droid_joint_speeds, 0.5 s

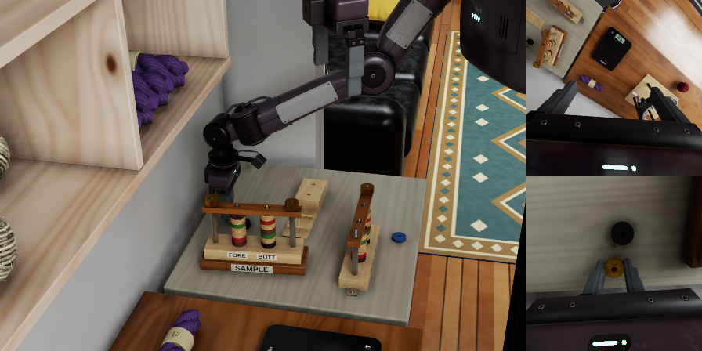R joints 31 4 20 39 21 -69 -8, 553 -370 32, 0 0 -100, 51 86 0, 27. L joints 148 22 -133 89 -78 52 142, 506 174 586, 0 0 -100, 0 100 0, 110. Torso joints 930. Base. Camera 902 1121 1014, -25 -83 -50, -95 31 -4

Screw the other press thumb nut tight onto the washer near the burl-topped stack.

[-0.75, -0.10, -0.42, 1.30, -0.15, -0.60, -0.60, 1.00, -0.01, -0.01, 0.00, -0.02, 0.00, 0.00, -0.01, 0.00, 0.000, 0.000, 0.000, 0.000]
